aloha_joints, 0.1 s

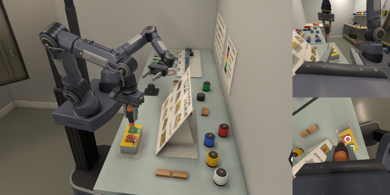R joints 6 11 -2 95 -20 73 -80, 422 -327 215, 0 0 -100, -98 19 0, 32. L joints 47 54 64 108 23 54 73, 386 12 230, -25 -97 -8, -97 25 0, 56. Torso joints 520. Base. Camera 757 -1015 769, -31 80 -52, 94 33 -4
[0.816, 0.946, 1.116, 1.893, 0.398, 0.946, 1.266, 0.51, 0.099, 0.185, -0.027, 1.658, -0.356, 1.273, -1.399, 0.29, 0.520, 0.000, 0.000, 0.000]

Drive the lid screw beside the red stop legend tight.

[0.816, 0.946, 1.116, 1.893, 0.398, 0.946, 1.266, 0.51, 0.134, 0.178, 0.007, 1.663, -0.357, 1.272, -1.767, 0.00, 0.520, 0.000, 0.000, 0.000]
